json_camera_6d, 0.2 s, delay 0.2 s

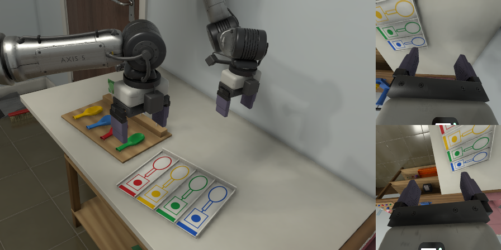R -97 2 695, -11 82 56, 72 -32 61, 88. L 125 -51 908, -10 82 56, 81 -26 53, 79. Base. Camera 1470, 11 -82 -56
{"right": {"position": [-0.097, 0.002, 0.695], "rotation": [-0.681, -0.470, 0.562, 0.724, -0.321, 0.610], "gripper": 0.088}, "left": {"position": [0.125, -0.051, 0.908], "rotation": [-0.581, -0.510, 0.635, 0.807, -0.260, 0.530], "gripper": 0.079}, "base": [0.000, 0.000, 0.000]}

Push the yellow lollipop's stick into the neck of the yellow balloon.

{"right": {"position": [-0.096, -0.022, 0.793], "rotation": [-0.702, -0.462, 0.542, 0.704, -0.336, 0.625], "gripper": 0.034}, "left": {"position": [0.113, -0.028, 0.906], "rotation": [-0.479, -0.538, 0.693, 0.871, -0.198, 0.449], "gripper": 0.036}, "base": [0.000, 0.000, 0.000]}
